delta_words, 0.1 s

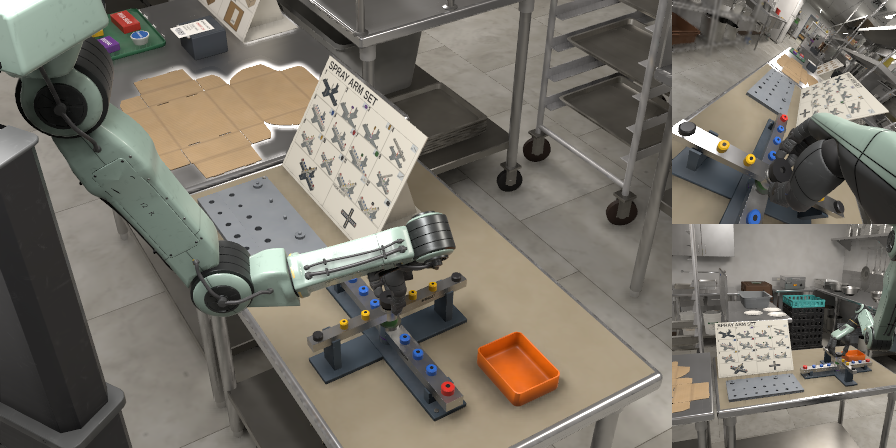R 53 1146 1221, 1 100 1, -36 0 93, 36, tips 20 29 149, 31 83 151, 8 85 150, -13 49 79. Base. Camera 1265, -3 62 78, 100 4 0

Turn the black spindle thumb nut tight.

R left 1 up 1 ccw 5 close 20t500506500i500492499m500490500r500500500 B500500500
